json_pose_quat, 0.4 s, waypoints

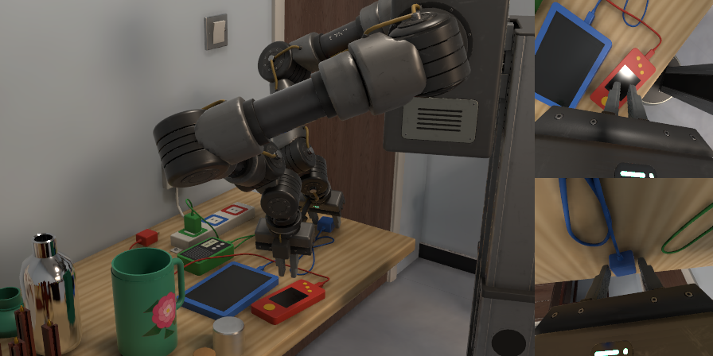R 296 -351 23, -10 -57 -81, 98 -17 0, 49. L 318 37 85, -1 -32 -95, -100 3 0, 14. Base. Camera 60 1353 811, 21 -91 -36, -97 -22 0
{"right": {"position": [0.296, -0.351, 0.023], "rotation": [0.196, 0.730, 0.612, -0.233], "gripper": 0.049}, "left": {"position": [0.318, 0.037, 0.085], "rotation": [0.116, 0.687, -0.708, 0.116], "gripper": 0.014}, "base": [0.000, 0.000, 0.000]}

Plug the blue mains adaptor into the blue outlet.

{"right": {"position": [0.296, -0.351, 0.020], "rotation": [0.196, 0.730, 0.612, -0.232]}}
